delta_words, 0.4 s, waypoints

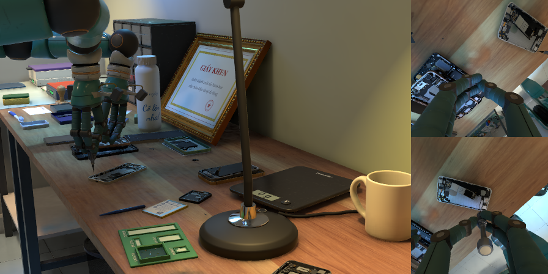R -255 316 1191, 0 100 0, -32 0 -95, 4, tips 0 -10 144, 12 10 146, -12 11 146. L -250 339 1356, -20 95 -24, -34 -29 -89, 0, tips 0 5 145, 12 -3 147, -12 -5 146. Base. Camera 391, -1 25 97, 100 2 0

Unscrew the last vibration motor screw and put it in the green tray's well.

R right 1 down 1 near 2 cw 46 close 4t500520489i500485493m500482492 L right 0t500498500i500502499m500501499 B500500500
